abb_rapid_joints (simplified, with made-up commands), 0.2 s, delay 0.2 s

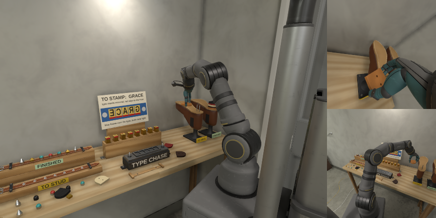R joints 7 26 -38 78 -3 48 33, 481 -339 255, 0 0 -100, 37 -93 0, 54, tips 13 7 105, 18 75 105, 3 72 105. Torso joints 495. Base. Camera -108 665 527, 58 -77 -26, -79 -61 2
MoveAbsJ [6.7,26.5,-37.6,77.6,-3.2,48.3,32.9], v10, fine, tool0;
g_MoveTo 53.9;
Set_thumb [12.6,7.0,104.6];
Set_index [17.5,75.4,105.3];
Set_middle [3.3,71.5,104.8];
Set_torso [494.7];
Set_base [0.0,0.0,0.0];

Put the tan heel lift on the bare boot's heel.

MoveAbsJ [19.8,40.2,-40.2,55.4,2.0,61.8,39.9], v500, fine, tool0;
g_MoveTo 39.0;
Set_thumb [14.2,26.9,102.1];
Set_index [17.0,61.8,104.8];
Set_middle [3.5,66.3,104.1];
Set_base [-0.2,-0.1,0.0];
